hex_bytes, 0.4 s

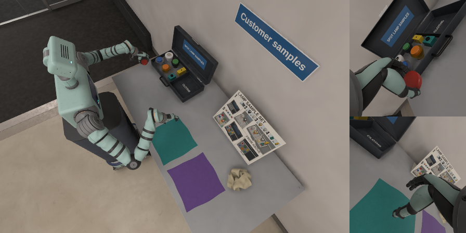R -47 1045 470, 0 100 -1, 93 0 37, 66, tips 13 0 105, 18 78 106, 3 78 105. L -265 1055 1008, 0 100 0, -92 0 -40, 45, tips 13 -10 105, 18 -67 105, 3 -67 106. Base. Camera 1207, -1 90 44, 100 2 0

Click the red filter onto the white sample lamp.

8008008008008008002D58008008008008008008008008008027FB800800800800A0880080080080080080080080080080A82F684
